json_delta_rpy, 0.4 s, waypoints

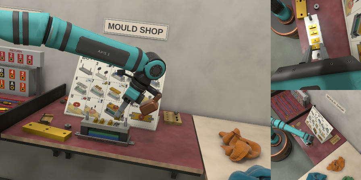R 586 -370 121, -15 44 -89, 95 33 0, 26. Base. Camera -195 -816 444, 87 43 -24, 47 -88 11

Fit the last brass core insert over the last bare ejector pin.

{"arm": {"position": {"x": -1.1, "y": 1.0, "z": -6.7}, "rotation": {"roll": 0.0, "pitch": -0.1, "yaw": 0.3}, "grip": 0.00}, "base": {"forward": 0.1, "left": -0.2, "turn_left": 0.0}}
